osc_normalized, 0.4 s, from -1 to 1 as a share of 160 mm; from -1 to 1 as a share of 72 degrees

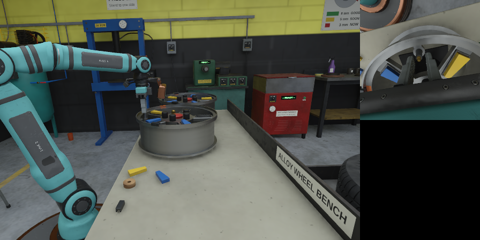R 429 -111 185, 0 -1 -100, 86 51 0, 24. Base. Camera -382 -809 435, 82 49 -28, 51 -86 -3

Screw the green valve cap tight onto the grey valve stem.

[0.312, 0.204, 0.217, -0.158, -0.106, 0.085, 0.41, 0.000, 0.000, 0.000]
